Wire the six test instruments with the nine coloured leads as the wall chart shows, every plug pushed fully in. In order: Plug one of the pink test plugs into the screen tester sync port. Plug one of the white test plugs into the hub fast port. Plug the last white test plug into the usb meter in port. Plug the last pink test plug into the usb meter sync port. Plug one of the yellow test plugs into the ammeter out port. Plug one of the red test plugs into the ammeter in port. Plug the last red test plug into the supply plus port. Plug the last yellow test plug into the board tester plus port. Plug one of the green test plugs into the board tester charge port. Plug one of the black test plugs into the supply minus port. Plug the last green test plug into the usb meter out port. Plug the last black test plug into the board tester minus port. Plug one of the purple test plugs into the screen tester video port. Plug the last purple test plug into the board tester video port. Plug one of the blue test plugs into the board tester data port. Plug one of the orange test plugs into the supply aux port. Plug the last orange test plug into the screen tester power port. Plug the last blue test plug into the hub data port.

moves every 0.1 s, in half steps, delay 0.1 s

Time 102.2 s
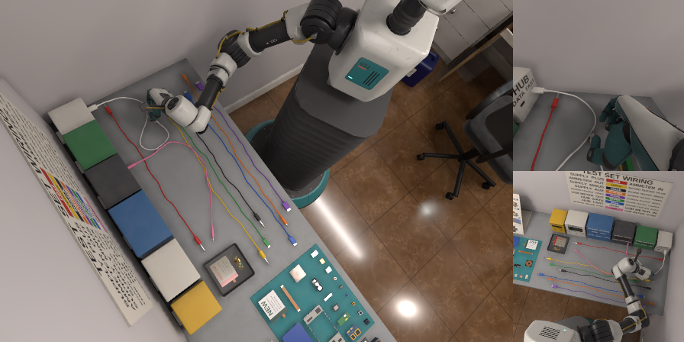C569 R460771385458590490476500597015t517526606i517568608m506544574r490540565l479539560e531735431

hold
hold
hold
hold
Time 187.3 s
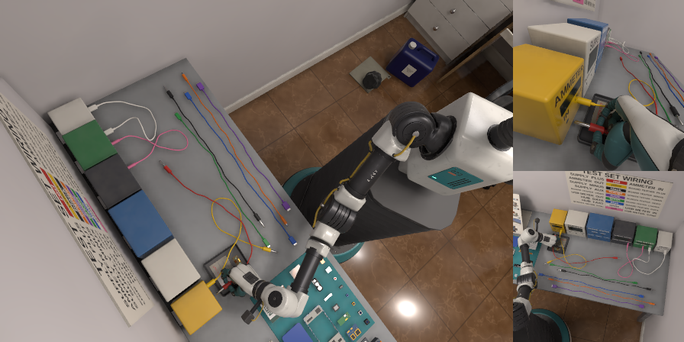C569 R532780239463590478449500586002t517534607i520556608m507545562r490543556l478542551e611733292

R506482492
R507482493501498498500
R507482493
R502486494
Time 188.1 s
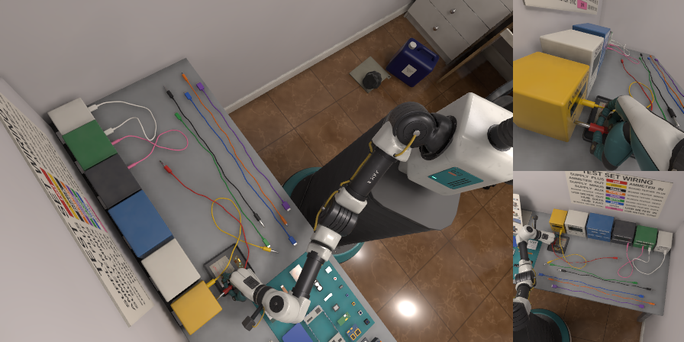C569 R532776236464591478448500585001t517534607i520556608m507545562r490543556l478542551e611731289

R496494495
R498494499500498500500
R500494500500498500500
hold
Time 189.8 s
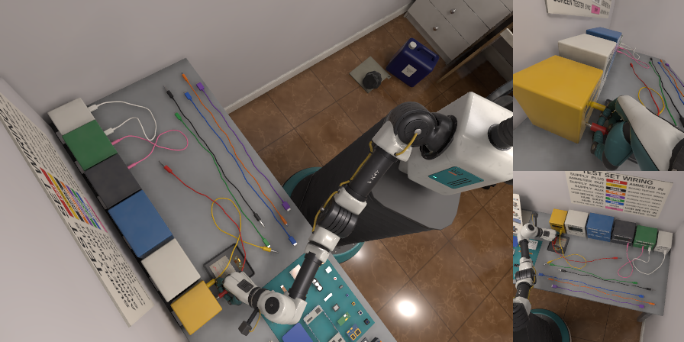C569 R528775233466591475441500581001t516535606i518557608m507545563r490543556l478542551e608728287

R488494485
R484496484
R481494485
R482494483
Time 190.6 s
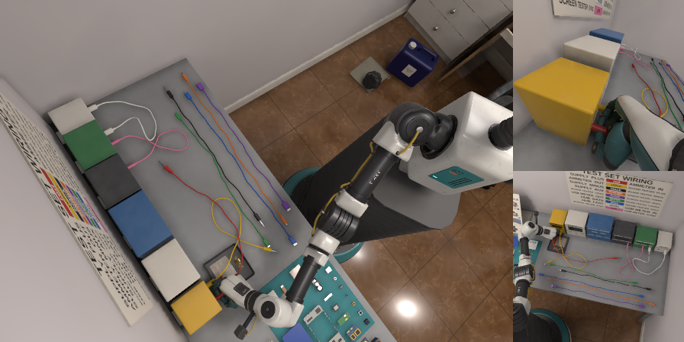C569 R525775231466591476441500581001t515535606i518557608m507545563r490543556l478542551e606723284

R497496493t502510495i502490494
R499496497t501500500i500499500
R502496497t500498500i500502500
Rt500496501i499504500
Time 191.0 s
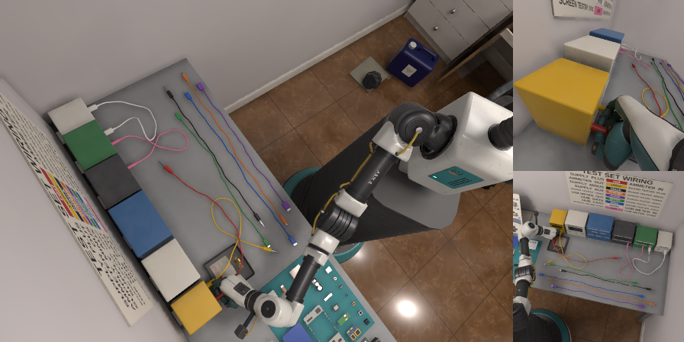C569 R525775230466591475441500581002t515534606i518558609m507545563r490543556l478542551e606724284

R504498498t501494500i500506499m500499503r500499502l500499501
Rt502495501i500505499m500499507r500496504l501497503
Rt502499500m500498507r500499505l501498506
Ri499500500m500500506r500499503l500499504
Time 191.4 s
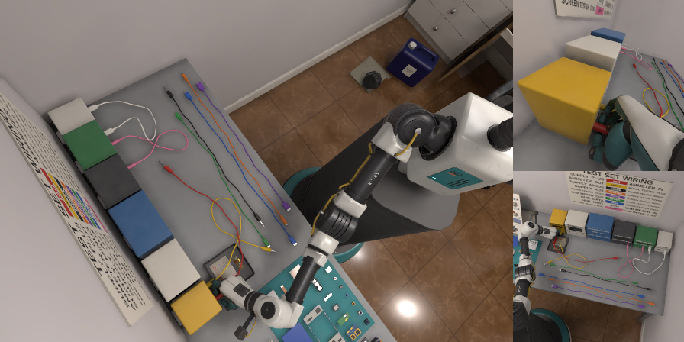C569 R525775230466591475441500580010t516529606i518565608m507544568r490541558l478540553e606724284

Rt501502500i500499500m499500504r500501505l500500502
Rm499500503l500500502
Rm500500502
R509486508r500500502
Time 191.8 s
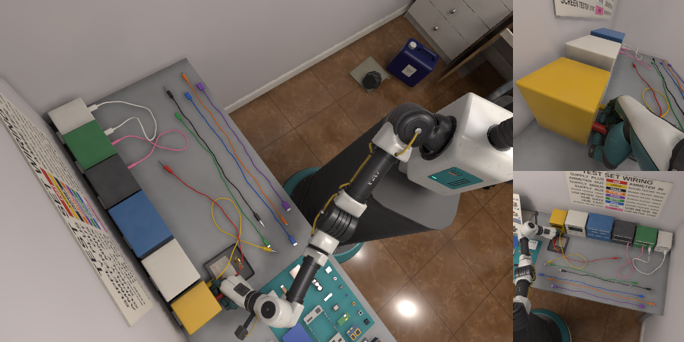C569 R525775230466591475441500580008t517530606i518564608m506543573r490541564l478540557e606724285

R520468523m500500502l501500502
R524458547m500500501r500499501
R518462574500502500500r500499501
R498474590500504500500t500495500i499504500l500499501
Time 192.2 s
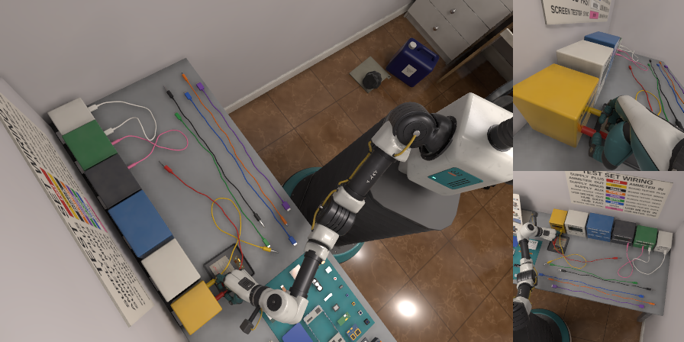C569 R528770236466591475441500580008t517531607i518564608m506543574r490541565l479540559e608731290

R475484591500506500500
R457488589500506500500
R450490589500506500500
R451492588500508500500
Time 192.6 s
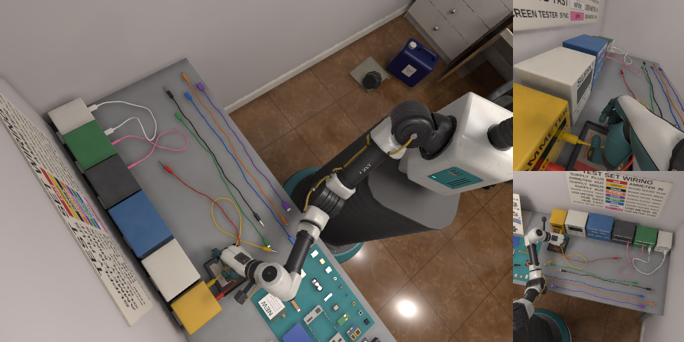C569 R523767254465590475443501582014t517526607i517568608m506543574r490540566l478539560e605739304

R454490583502508501500
R462490571502506501500
R471492555500504500500
R484494535
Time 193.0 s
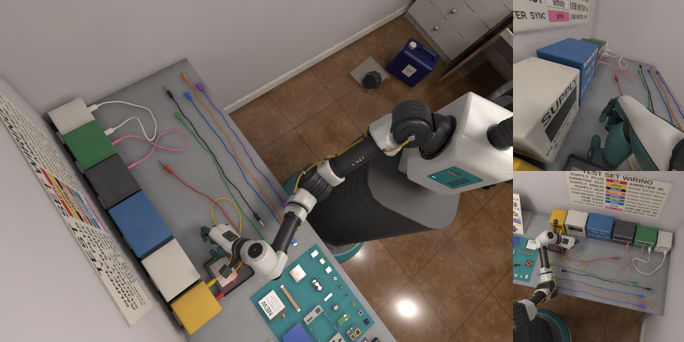C569 R514766269464591477447500585015t517526607i517568608m506543574r490540566l478539560e597740317

R493494517500502500500
hold
hold
hold
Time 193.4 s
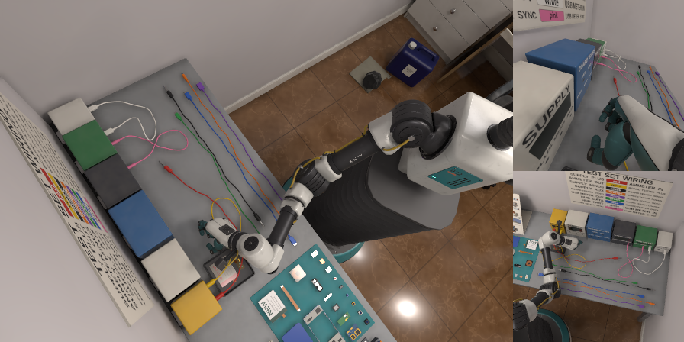C569 R512766273464591478448500585015t517526607i517568608m506543574r490540566l478539560e595740321

B503499495
B511496481
B520492465
B524489457
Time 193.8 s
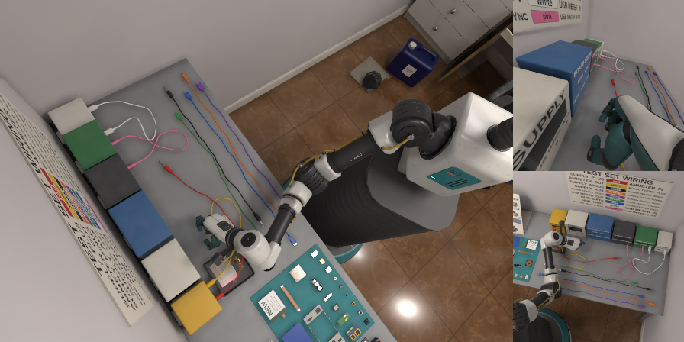C569 R509765277463590479451500587015t517526607i517568608m506543574r490540566l478539560e593740321

B523490460
R501498498 B515494475
hold
hold
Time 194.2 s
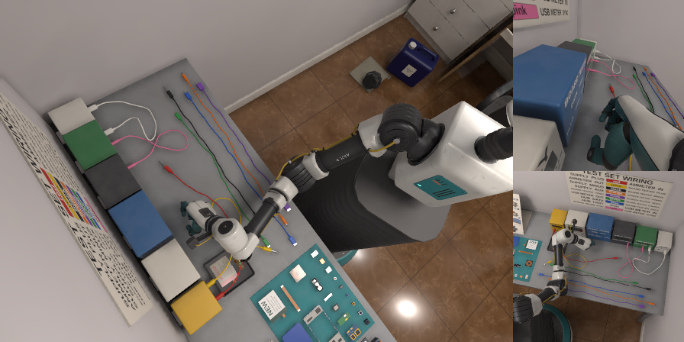C569 R496767287462591483460500592015t517526607i517568608m506543574r490540566l478539560e586740325

hold
hold
hold
hold
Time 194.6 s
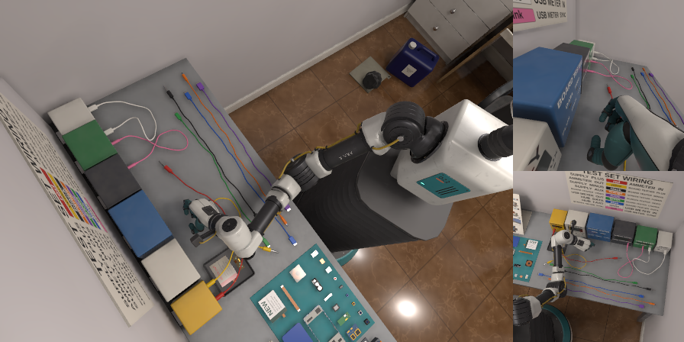C569 R498766288461590483460500592015t517526607i517568608m506543574r490540566l478539560e586740325

hold
hold
hold
hold
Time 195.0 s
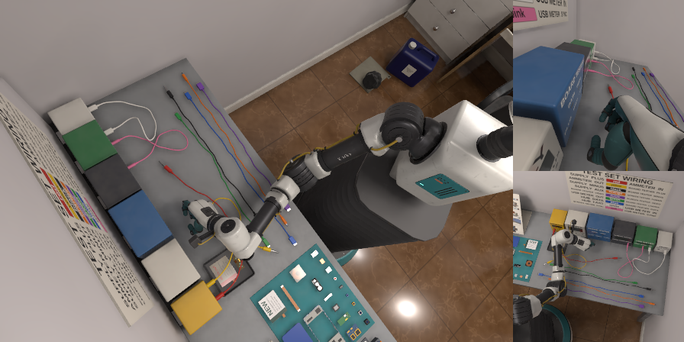C569 R498766288461591483460500592015t517526607i517568608m506543574r490540566l478539560e586740325

hold
R490498535500512500500
R477500574500522500500
R469502603500530500500
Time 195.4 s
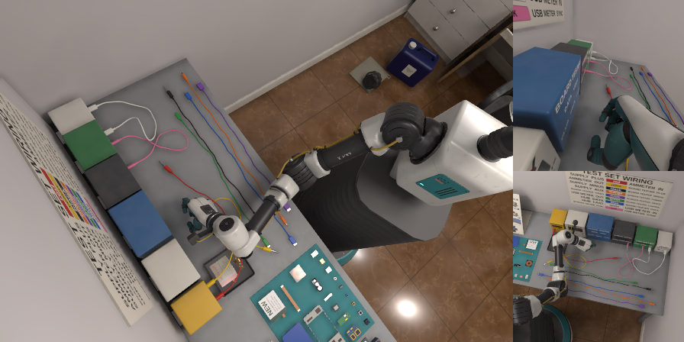C569 R496766292461591485465500593015t517526607i517568608m506543574r490540566l478539560e585739326

R467502608500532500500
R465502612500534500500
R465506612502536501500
R468518607502534501500
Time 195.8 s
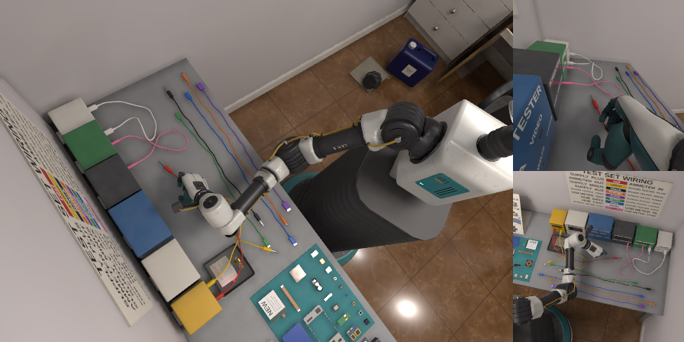C569 R489768314458591494486501599015t517526607i517568608m506543574r490540566l478539560e578735337

R469530599500530500500
R477536578500524500500
R485534557500518500500
R495520529
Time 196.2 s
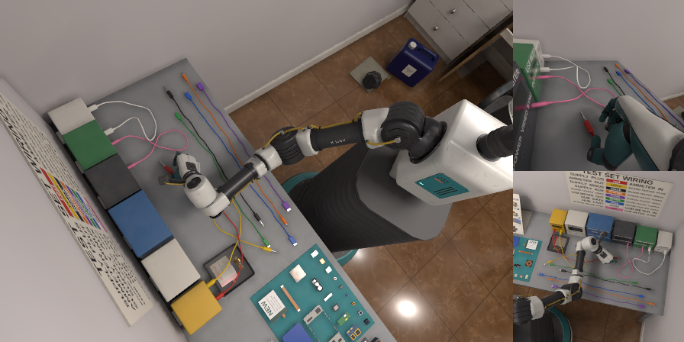C569 R483775332458591502505500600015t517526607i517568608m506543574r490540566l478539560e574731343

hold
hold
hold
R482510505502506501500t500499500i500501500
R467524508502508501500
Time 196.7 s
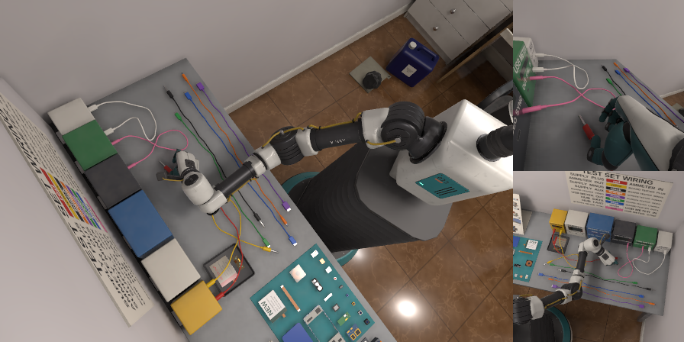C569 R482777334458591503508500600015t517526607i517568608m506543574r490540566l478539560e573730343

R473528505
R491524500
R503518499500500500500
R504514500
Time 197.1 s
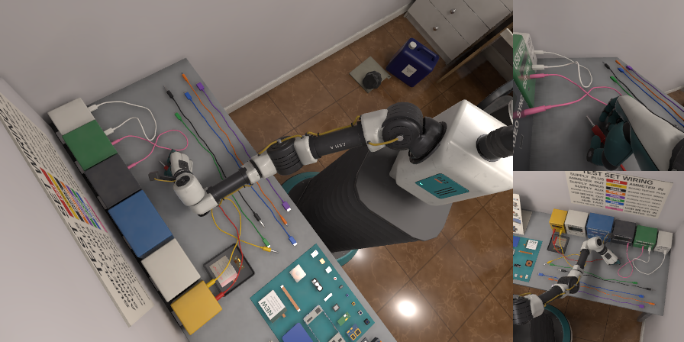C569 R477782335458591505511500599016t517525607i517569608m506543574r490540566l478539560e571728334

hold
hold
hold
Rt500505500i500495500
hold
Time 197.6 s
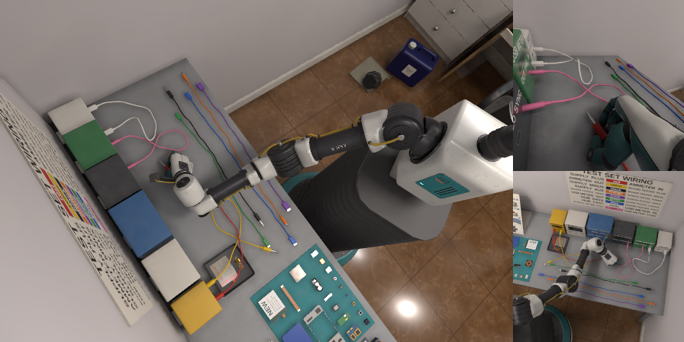C569 R477784335458591505511500599016t517525606i517569608m506543574r490540566l478539560e571727332

Ri501495500
Ri501495500
Ri501495500
Rt499502500i500495500
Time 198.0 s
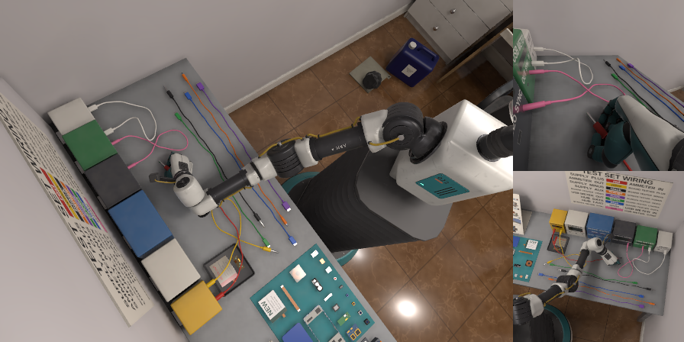C569 R477784335458591505511500599008t518530606i518563608m506543574r490540566l478539560e571727332

Rt499503500i500495500
Rt500499500i500499500
Rt500506497i501494496m500500498r500500499l501500499
Rt501513494i502488493m500500497r500500497l501500497
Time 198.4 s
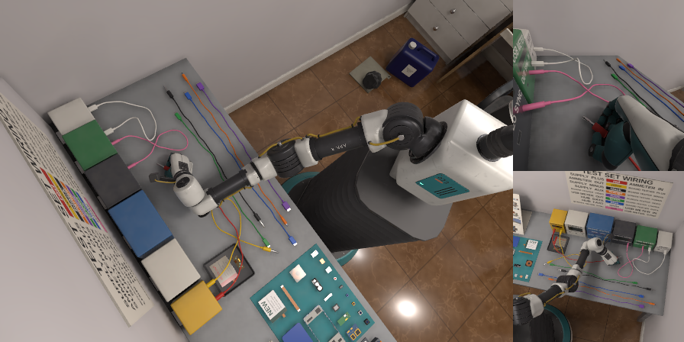C569 R477784335458591505511500599005t518531606i518559608m506543574r490540566l478539560e571727332

Rt502518491i503485490m500500497
Rt502514493i503488492m500500497r500500497l501500497
Rt502514493i503486491m500500497r500500497l501501497
Rt501510496i502490494m500500497
